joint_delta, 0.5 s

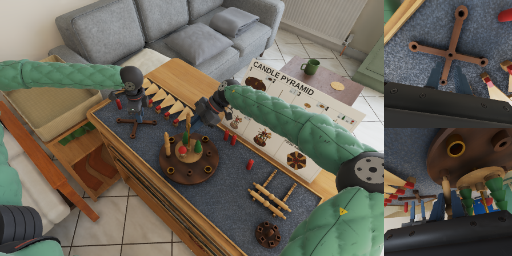R joints 112 11 -120 88 -17 68 78, 673 186 854, -60 37 -71, -52 -85 0, 14. L joints 112 74 -112 123 94 -86 -6, 614 408 808, 0 0 -100, 81 59 0, 27. Torso joints 452. Camera 245 -160 1566, 48 38 -79, 63 -77 2

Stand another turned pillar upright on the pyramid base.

R492497497498496497498486
